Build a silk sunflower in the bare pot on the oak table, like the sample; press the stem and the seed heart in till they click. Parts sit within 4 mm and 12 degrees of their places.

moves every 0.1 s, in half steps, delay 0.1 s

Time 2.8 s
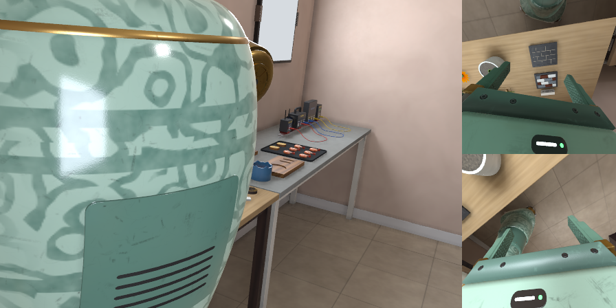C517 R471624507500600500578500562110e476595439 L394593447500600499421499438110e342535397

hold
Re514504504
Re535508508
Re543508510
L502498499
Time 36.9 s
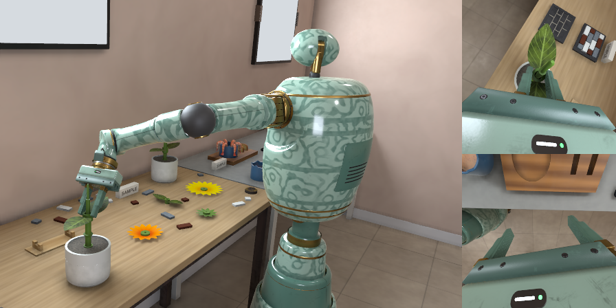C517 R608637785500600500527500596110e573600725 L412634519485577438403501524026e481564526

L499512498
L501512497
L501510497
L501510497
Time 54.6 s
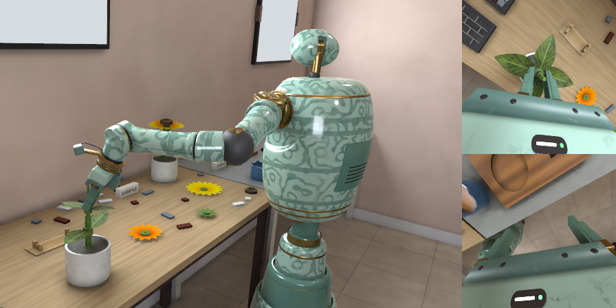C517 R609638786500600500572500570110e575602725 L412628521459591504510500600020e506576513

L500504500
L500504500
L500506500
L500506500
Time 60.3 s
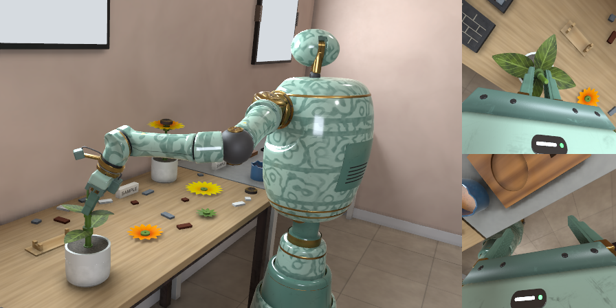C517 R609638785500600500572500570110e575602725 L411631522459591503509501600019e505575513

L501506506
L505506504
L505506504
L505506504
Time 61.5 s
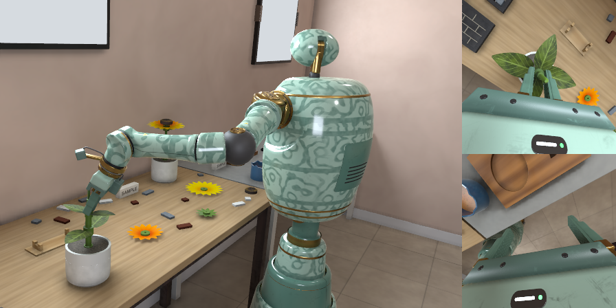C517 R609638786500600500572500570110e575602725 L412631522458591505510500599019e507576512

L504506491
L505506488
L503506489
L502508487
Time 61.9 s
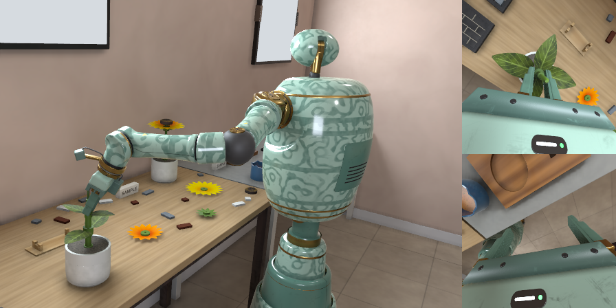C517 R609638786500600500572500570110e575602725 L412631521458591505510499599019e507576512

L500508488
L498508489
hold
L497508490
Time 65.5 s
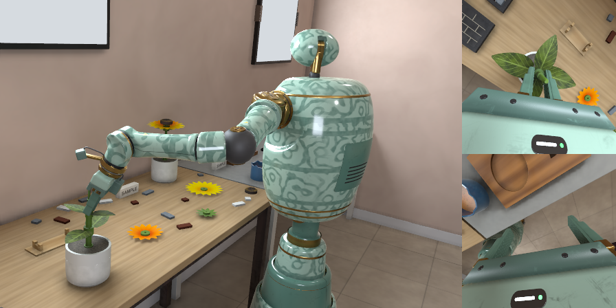C517 R609638786500600500572500570110e575602725 L412631522458591505510500599019e507575512

L504506491
L504506491
L503508489
L503508489
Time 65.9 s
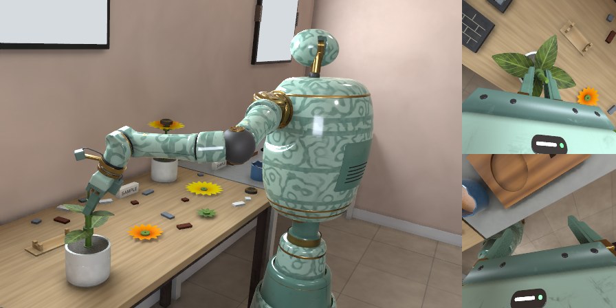C517 R609638786500600500572500570110e575602725 L412631521458591505510499599019e507575512

L502508487
L500508488
L499508491
L498508492
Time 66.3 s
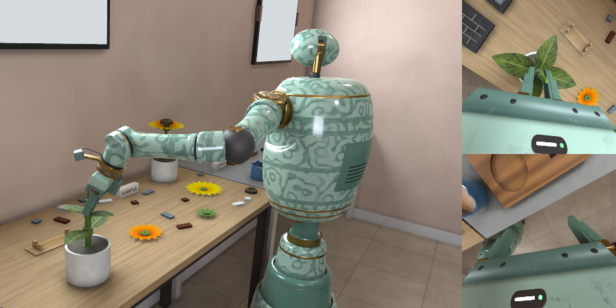C517 R609639786500600500572500570110e575602725 L412631521458591506510499599019e506575512

hold
L498508492
L497508495
L498508497
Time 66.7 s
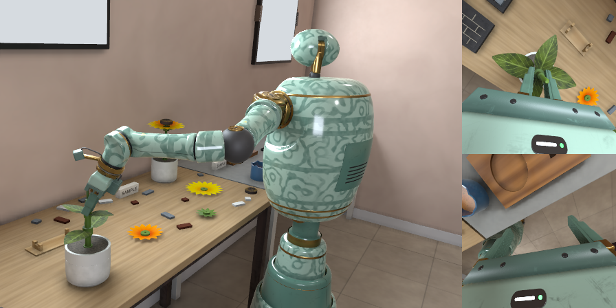C517 R609639786500600500572500570110e575602725 L411631521459591505510499599019e505575513

L498508497
L498508497
hold
L500508496
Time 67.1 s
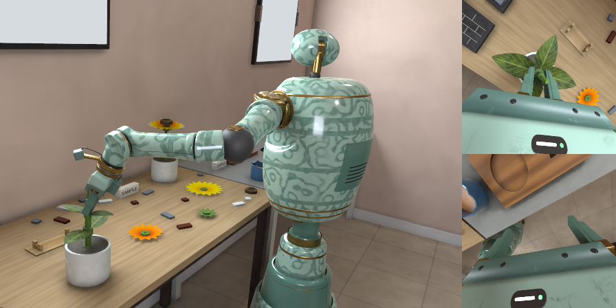C517 R609638786500600500572500570110e575602725 L411632521459591505510500599019e505575513

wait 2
L501508497499502498500
hold
L501506497
L502506499499502498500
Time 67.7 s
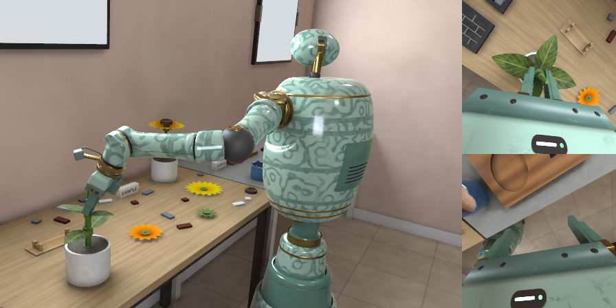C517 R609638786500600500572500570110e575602725 L411632521458591505511500599019e506575512

L502508499499504498500
hold
L502506499501496497500
L503506501501492497500
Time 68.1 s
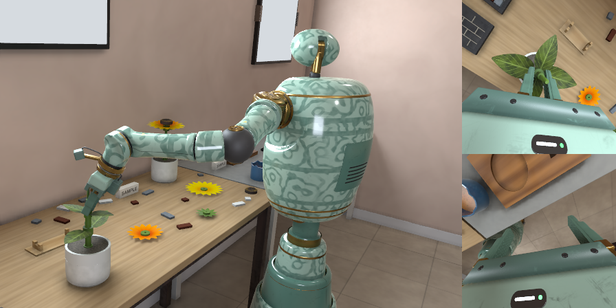C517 R609638786500600500572500570110e575602725 L412632521458591505512500599019e506575512

L502506499500496500500
L502508499500504500500
L502506499499508498500
hold
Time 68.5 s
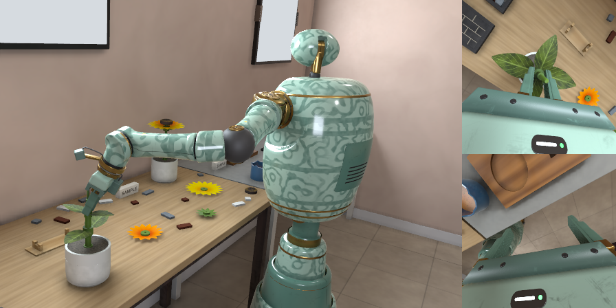C517 R609638786500600500572500570110e575602725 L412632522458591505511500599019e506574512

L501508497501496497500
L501506497502492499500
L499506498
L499508498499502498500
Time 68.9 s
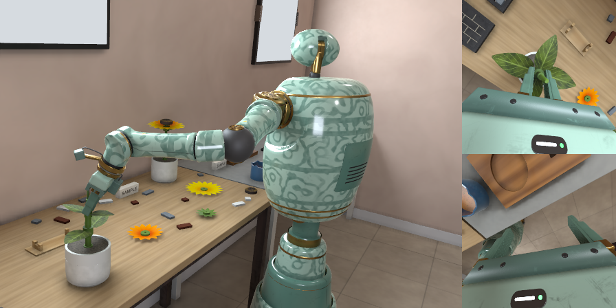C517 R609638786500600500572500570110e575602725 L412632521458591504509500600019e506574512

L499506498499506498500
L500506500499506498500
L500508500500500500500
L499508498500494500500
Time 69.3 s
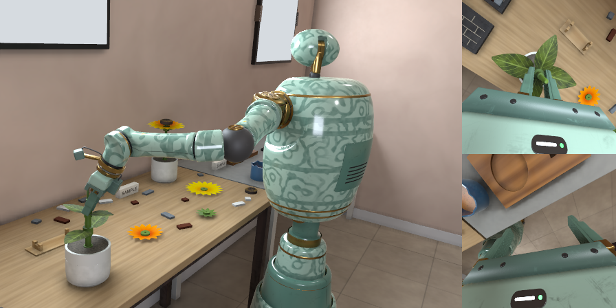C517 R609638786500600500572500570110e575602725 L412632522459591505512500599019e505574512

L500506500
L501506502501500497500
L501508502501506497500
L502508499
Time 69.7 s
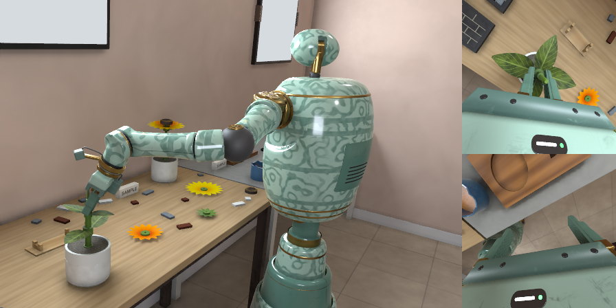C517 R609638786500600500572500570110e575602725 L412632522458591504510500599019e506574512

L503506501
L503506501501496497500
L503508498502494499500
L502506496
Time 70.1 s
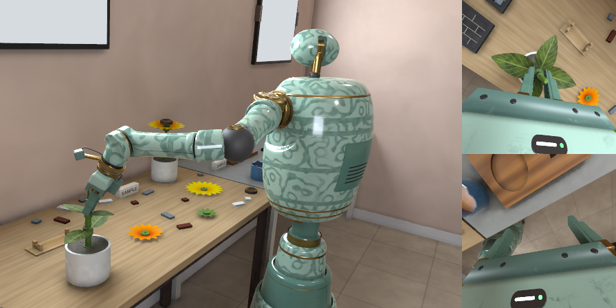C517 R609638786500600500572500570110e575602725 L412632522458591504510500599019e506574512

L501506497499504498500
L501508497499508498500
L501506497499504498500
L500508496499496498500
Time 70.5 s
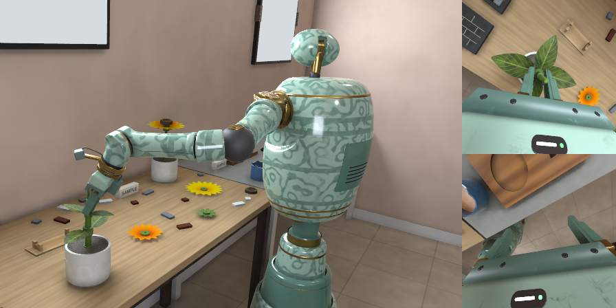C517 R609638786500600500572500570110e575602725 L412632522458591506513500599019e506574512

L497508495499492498500
L498506497
L499506498500502500500
L498508501500508500500
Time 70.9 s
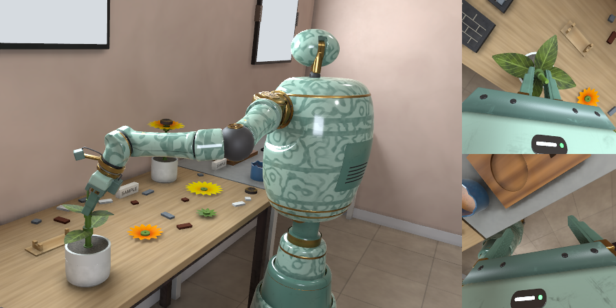C517 R609638786500600500572500570110e575602725 L411632521458591504510500600019e505573512

hold
L498506501501498497500
L501506502501492497500
L502508503
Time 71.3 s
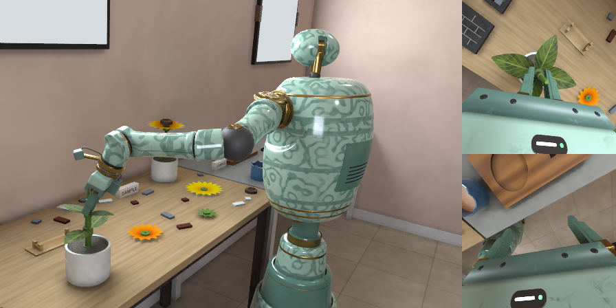C517 R609638786500600500572500570110e575602725 L411632521459591504511500599019e505573512

L502506503500502500500
L504506502502508499500
hold
L505506501501500497500
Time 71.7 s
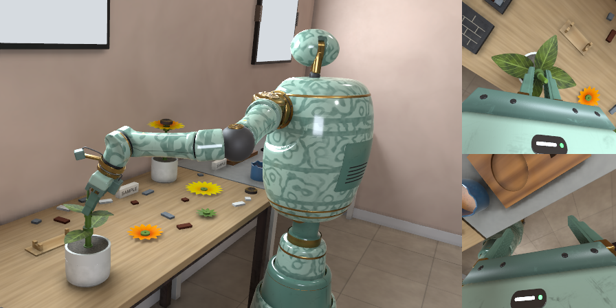C517 R609638785500600500572500570110e575602725 L412632522458591505512500599019e506573512

L505506501501494497500
L504508500501494497500
hold
hold
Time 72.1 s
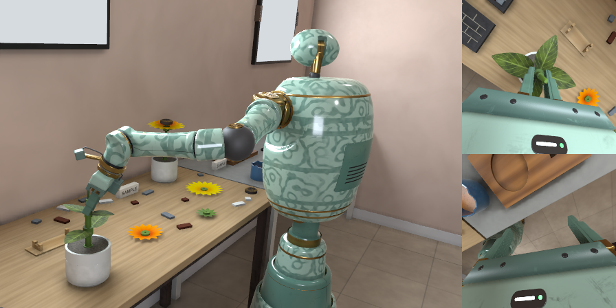C517 R609638786500600500572500570110e575602725 L412632522458591504509500600019e506573512

L500500500500500500500
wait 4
L502500499500500500517
hold
hold
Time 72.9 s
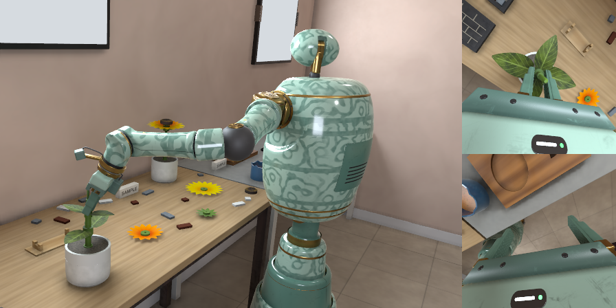C517 R609638786500600500572500570110e575602725 L412632522458591504509500600028e506573512

hold
R500500500500504500500 L504492500502502499500
R500498500500512500500 L516474500501504497500
R502498499500524500500 L529454502
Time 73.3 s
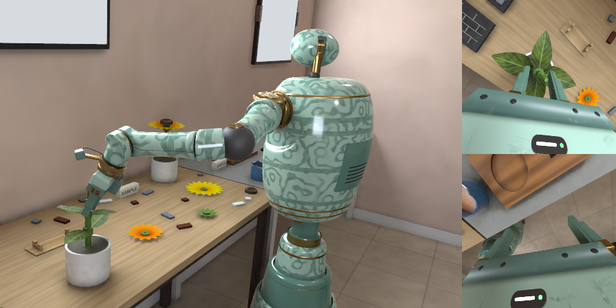C517 R609638786500600500573500569110e575603725 L412631522458591504510500600036e506573512

R502498499500538500500e497498499 L534438506
R502498499500546500500e493494500 L533434529502500499503
R499498498500546500500 L532438567501500497500
R497500499500542500500 L528448600499500494505
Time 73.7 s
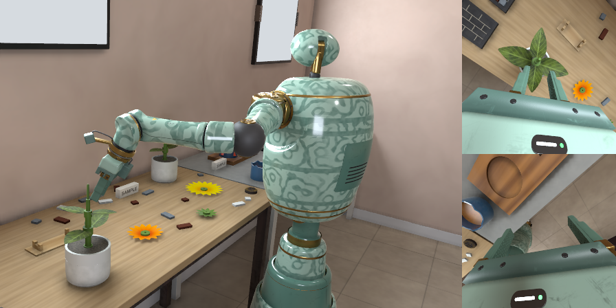C517 R609638785500600500588500548110e574602725 L419619524459591505511500599039e512569510

R500502500500530500500e502502499 L525468618499500491500e470470508
R500502500500518500500 L522486626500500488503e452480514
L523498628500500488500
R500500500500502500500 L528508627500500488500
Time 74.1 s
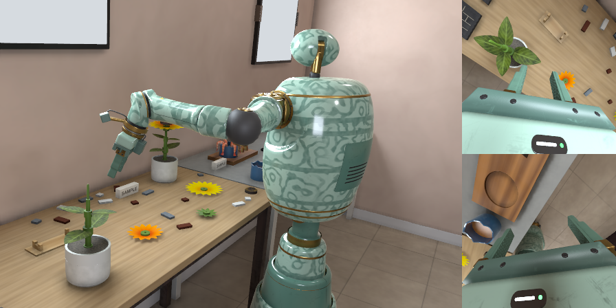C517 R608638785500600500597500525110e575603724 L424611548464593503510501599047e507562511

L532514627500500488500
L536518622500502488500e427500538
L543524618500502488500e426510543
L550528614500500488500e426516548
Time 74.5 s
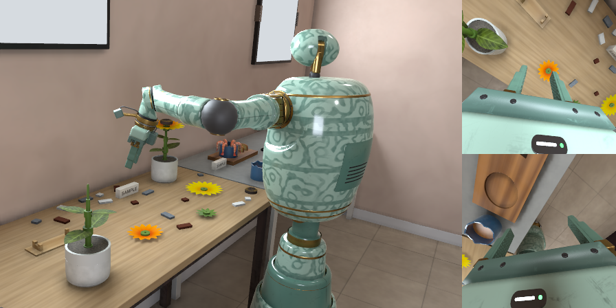C517 R608638785500600500597500524110e575603724 L431614575472596502511501599047e492559518

L556532608500500488500
R502500499 L563536604500500488500
L572542599500500488500
L577546592500500488500
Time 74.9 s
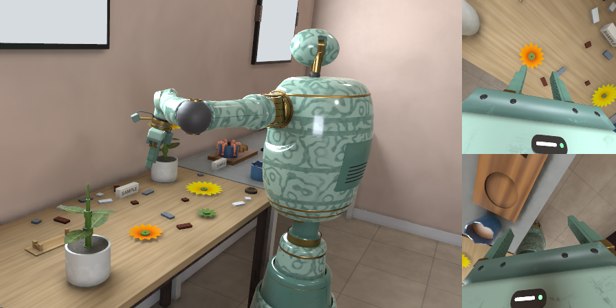C517 R608638785500600500597500524110e575603724 L443621600480598502511501599047e476563530

L583550586500500488500
L586554580500500488500
L588558576500500488500
L587562570500500488500
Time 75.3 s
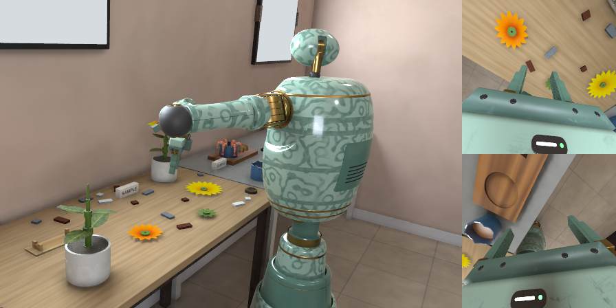C517 R608638785500600500597500524110e575603724 L461632619488599501511501599047e463571547

L586566564500500488500
L584574557501500490500
L579584551501500490500e492558578
L568590541500500493500
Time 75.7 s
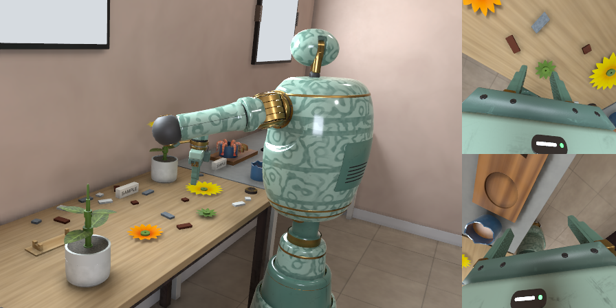C517 R608638785500600500597500524110e575603724 L480647633496600500511500599047e457583566

L546586527
L527570514501500497500
L512540505
L502516499
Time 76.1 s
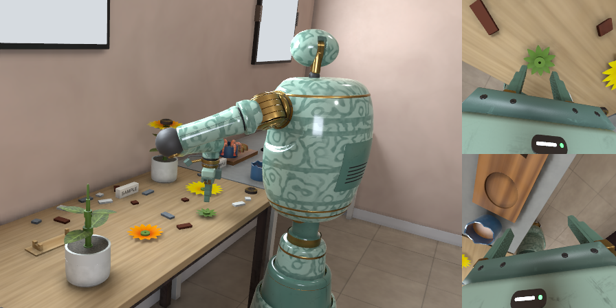C517 R608638785500600500597500524110e575603724 L491665640500600499511500599047e459595578

hold
L499500498
hold
hold
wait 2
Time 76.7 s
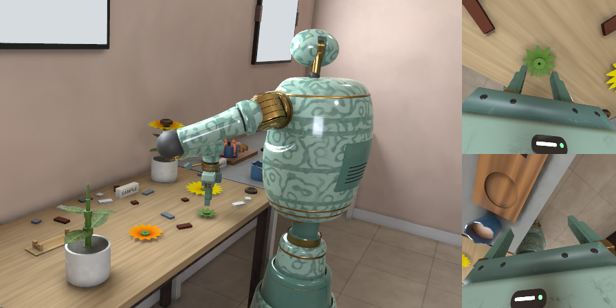C517 R608638785500600500597500524110e575603724 L491667640501600500511500599047e459596577

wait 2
L499520498
L497540499499500503500
L497544499
L500540500
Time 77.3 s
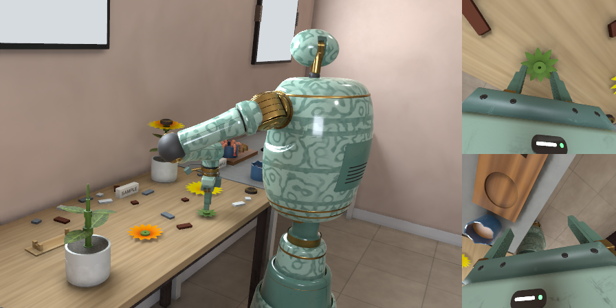C517 R608638785500600500597500524110e575603724 L491673640500600499511501599047e460598578

L502526499
L502512499
hold
hold
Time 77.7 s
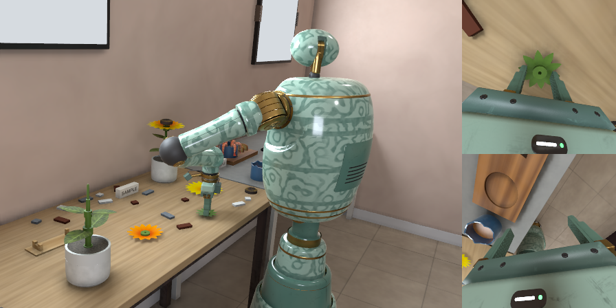C517 R608638785500600500597500524110e575603724 L491678640499600500511501599047e462601578

L500500500500500500474
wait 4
L499500498500500500494
hold
hold
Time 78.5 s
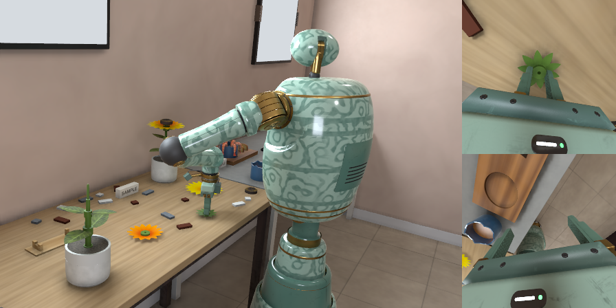C517 R608638785500600500597500524110e575603724 L491678640499600499511501599026e462601578

hold
R500498500500510500500 L500476500
R500498500500520500500 L499446498500498500500
R502498499500532500500e497496499 L490414494500494500500
R502498499500542500500e491488501 L478392490500490500500
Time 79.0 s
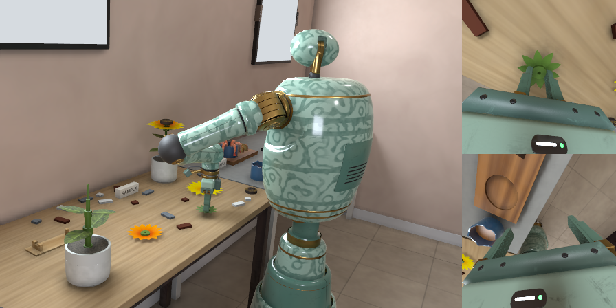C517 R608638785500600500599500517110e575604724 L490672640499600500510500599026e460598578

R499498498501546502500 L461384481499482498500
R499500498500546500500 L446388471499474498500
R500500500500536500500 L434394462498468501500
R500500500500522500500e497496499 L425404455498464501500
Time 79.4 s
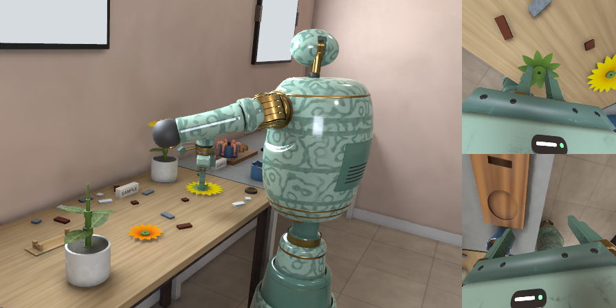C517 R608638785500600500599500483110e575603724 L482648636500600500497500600026e457583569

R502500499500512500500 L417412449499462498500
L413420442499462498500
L409426435500462500500
L411432431498462501500
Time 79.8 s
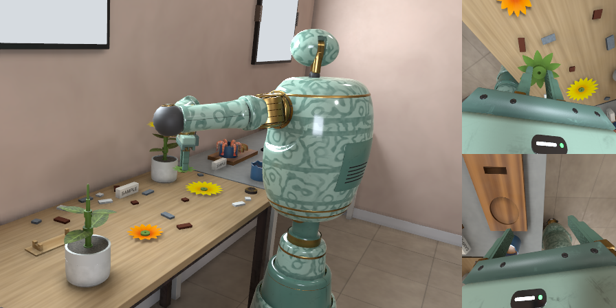C517 R608638785500600500596500472110e575603724 L465629625500600500469500595026e460571553

L412438424498462501500
L412442417498462501500
L418448411498462501500
L420450406498462501500
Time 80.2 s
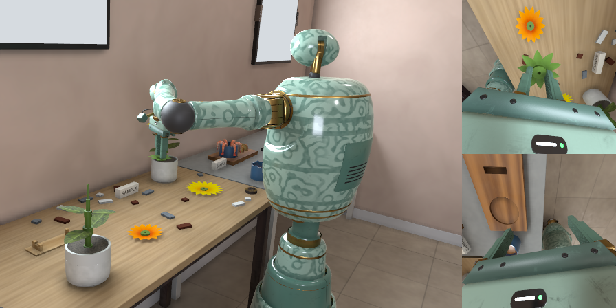C517 R608638785500600500596500472110e575603724 L446615609500600500444500583026e467565540

L427456399500462500500
L436462394498462501500
L444466387498464501500
L448470382498464501500
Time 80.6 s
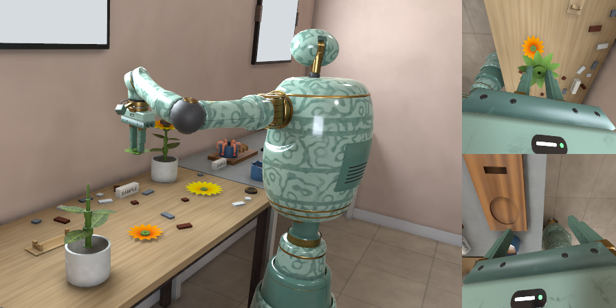C517 R608638785500600500596500473110e575603724 L430605587500600500423500563026e474563532

L455474378498462501500e525498476
L463480376498462501500e525500479
L468488373498462501500e521502481
L471494371498464501500
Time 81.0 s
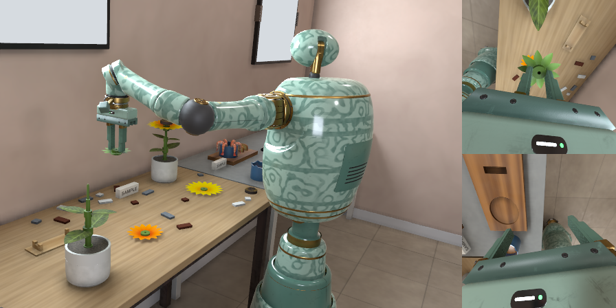C517 R608638785500600500596500473110e574603725 L420599561500600500408500539026e480562526

L476504371498468501500
L479516373496472500500
L482530393496482500500
L485540414498490501500
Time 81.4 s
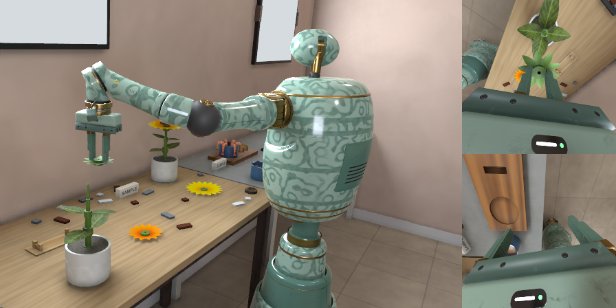C517 R608638785500600500596500473110e575603724 L414600533501600500401501516026e483562524

L490534448498494501500
L494518478
L497506495
hold
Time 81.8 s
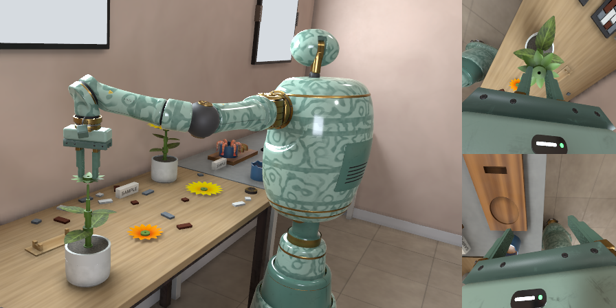C517 R608638785500600500596500473110e575603724 L412607521501600500401501510026e483563524

hold
hold
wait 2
L501500502
hold
